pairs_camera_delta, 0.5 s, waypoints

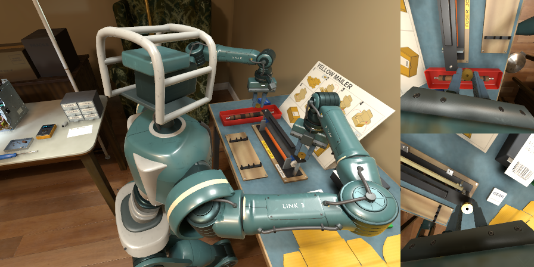R 355 70 735, 2 75 66, 77 41 -49, 25. L 260 -132 953, 3 76 65, -100 0 4, 24. Base. Camera 679, -3 -75 -66

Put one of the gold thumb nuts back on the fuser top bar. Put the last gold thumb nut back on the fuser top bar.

R: position x=-1 y=+1 z=+0 rotation rx=-0.1 ry=+0.1 rz=+0.0 grip=-4 | L: position x=+41 y=+3 z=+7 rotation rx=-0.8 ry=-31.5 rz=-27.3 grip=-5
